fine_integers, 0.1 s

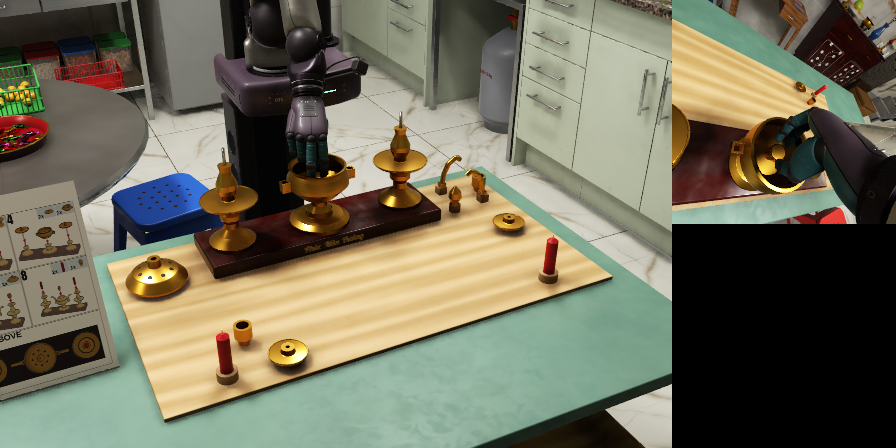R 420 -47 150, 0 0 -100, 93 -36 0, 23, tips 9 26 124, 25 63 125, 3 66 125, -10 43 56, -22 42 51. Base. Camera 1680 -517 809, -80 32 -50, 38 92 -3
42036,-4708,15047,-25933,-17697,14,2335,863,2611,12371,2468,6326,12463,305,6566,12509,-1008,4344,5557,-2191,4206,5061,0,0,0

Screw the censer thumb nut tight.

42337,-4846,17713,-25957,-17633,15,3203,1316,2290,12375,2372,6964,12476,510,6977,12509,-1007,4135,6019,-2143,3949,5466,1,1,-3
